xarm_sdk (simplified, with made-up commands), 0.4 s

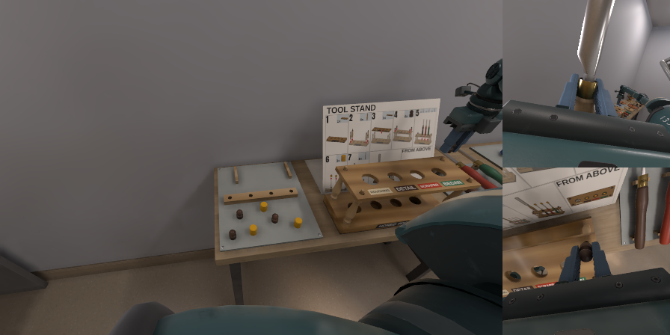R 306 -764 163, 2 0 -100, -28 -96 0, 20. L 336 342 506, 46 -83 32, -87 -48 1, 26. Base. Head -25 42. Camera 106 -35 525, 67 -31 -67, -42 -91 0
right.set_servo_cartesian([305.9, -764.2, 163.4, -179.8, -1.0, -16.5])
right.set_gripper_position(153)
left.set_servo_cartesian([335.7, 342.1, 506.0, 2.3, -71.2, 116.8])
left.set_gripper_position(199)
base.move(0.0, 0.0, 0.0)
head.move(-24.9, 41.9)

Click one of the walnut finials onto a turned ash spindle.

right.set_servo_cartesian([299.4, -761.8, 138.8, -179.7, -0.9, -16.5])
right.set_gripper_position(1)
left.set_servo_cartesian([335.4, 341.6, 507.1, 2.1, -71.1, 116.9])
left.set_gripper_position(0)
base.move(-0.2, 0.0, 0.0)
